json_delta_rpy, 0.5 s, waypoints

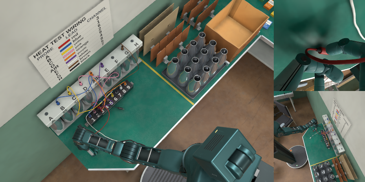R 547 108 8, -42 -19 -89, -81 -36 46, 31, tips 0 29 106, 18 10 136, -18 11 136. Base. Camera 204 224 1505, 21 -33 -92, -84 -54 1

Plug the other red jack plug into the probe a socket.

{"arm": {"position": {"x": 0.2, "y": -0.4, "z": -11.4}, "rotation": {"roll": 0.1, "pitch": -0.2, "yaw": 0.0}, "thumb": {"thumb_x": 0.0, "thumb_y": 0.0, "thumb_z": -2.0}, "index": {"index_x": 0.4, "index_y": -0.2, "index_z": 0.1}, "middle": {"middle_x": -0.4, "middle_y": -0.2, "middle_z": 0.2}}}
